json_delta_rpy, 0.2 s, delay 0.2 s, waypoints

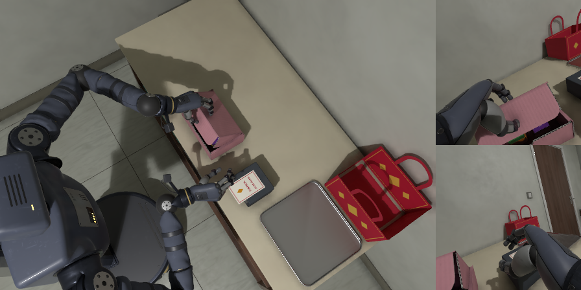R 549 -82 923, 85 35 -39, 52 -70 49, 31, tips 15 24 125, 24 70 125, 7 69 125, -10 40 66, -21 39 60. L 588 131 941, 31 -25 -92, -95 -2 -31, 44, tips 16 -15 124, 24 -72 125, 6 -76 125, -10 -40 63, -21 -40 57. Base. Camera 386 -314 2054, 16 27 -95, 86 -50 0

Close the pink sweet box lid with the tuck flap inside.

{"right": {"position": {"x": 0.6, "y": 0.2, "z": -0.4}, "rotation": {"roll": 0.9, "pitch": 0.3, "yaw": 0.1}, "thumb": {"thumb_x": -0.3, "thumb_y": -0.5, "thumb_z": 0.0}, "index": {"index_x": -0.1, "index_y": 0.7, "index_z": 0.2}, "middle": {"middle_x": -0.1, "middle_y": -0.2, "middle_z": -0.1}, "ring": {"ring_x": 0.0, "ring_y": 0.0, "ring_z": -0.5}, "little": {"little_x": 0.6, "little_y": 0.1, "little_z": -0.5}}, "left": {"position": {"x": 1.1, "y": 0.2, "z": -2.9}, "rotation": {"roll": 0.0, "pitch": -2.4, "yaw": 0.0}, "grip": 0.29, "thumb": {"thumb_x": -1.0, "thumb_y": -6.6, "thumb_z": -1.1}, "index": {"index_x": 0.2, "index_y": 4.3, "index_z": -1.0}, "middle": {"middle_x": 0.0, "middle_y": 2.3, "middle_z": -0.3}, "ring": {"ring_x": -0.1, "ring_y": 0.1, "ring_z": 0.1}, "little": {"little_x": -0.3, "little_y": 0.1, "little_z": 0.4}}, "base": {"forward": -0.5, "left": 0.0, "turn_left": -0.1}}
